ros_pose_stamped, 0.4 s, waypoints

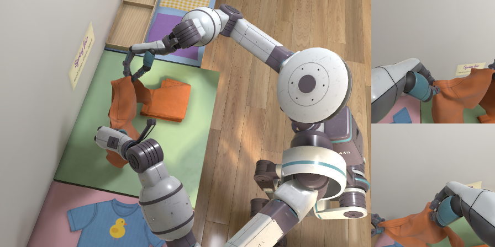R 779 -13 1176, 24 70 -67, 95 -32 1, 0, tips 22 54 150, 31 71 154, 6 68 152. L 784 214 1144, 14 -55 -82, -99 -7 -12, 0, tips 33 -55 150, 29 -73 156, 7 -61 150. Base. Camera 481 874 2389, 5 -52 -85, -98 -19 6
right_pose: {position: {x: 0.7790, y: -0.0128, z: 1.1757}, orientation: {x: -0.741, y: -0.536, z: -0.331, w: 0.232}}
right_gripper: {position: 0.0000}
right_thumb: {thumb_x: 0.0221, thumb_y: 0.0540, thumb_z: 0.1499}
right_index: {index_x: 0.0312, index_y: 0.0706, index_z: 0.1541}
right_middle: {middle_x: 0.0063, middle_y: 0.0683, middle_z: 0.1522}
left_pose: {position: {x: 0.7840, y: 0.2142, z: 1.1440}, orientation: {x: 0.685, y: -0.666, z: 0.252, w: 0.155}}
left_gripper: {position: 0.0000}
left_thumb: {thumb_x: 0.0332, thumb_y: -0.0553, thumb_z: 0.1505}
left_index: {index_x: 0.0292, index_y: -0.0731, index_z: 0.1555}
left_middle: {middle_x: 0.0067, middle_y: -0.0608, middle_z: 0.1499}
base: {forward: 0.0000, left: 0.0000, turn_left: 0.000}

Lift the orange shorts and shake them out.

right_pose: {position: {x: 0.7709, y: -0.0187, z: 1.2073}, orientation: {x: -0.720, y: -0.601, z: -0.301, w: 0.174}}
right_thumb: {thumb_x: 0.0248, thumb_y: 0.0729, thumb_z: 0.1412}
right_index: {index_x: 0.0293, index_y: 0.0522, index_z: 0.1463}
right_middle: {middle_x: 0.0066, middle_y: 0.0640, middle_z: 0.1499}
left_pose: {position: {x: 0.7734, y: 0.1885, z: 1.1113}, orientation: {x: 0.652, y: -0.665, z: 0.289, w: 0.222}}
left_thumb: {thumb_x: 0.0254, thumb_y: -0.0756, thumb_z: 0.1406}
left_index: {index_x: 0.0288, index_y: -0.0498, index_z: 0.1461}
left_middle: {middle_x: 0.0067, middle_y: -0.0606, middle_z: 0.1498}
base: {forward: -0.0001, left: 0.0001, turn_left: 0.000}
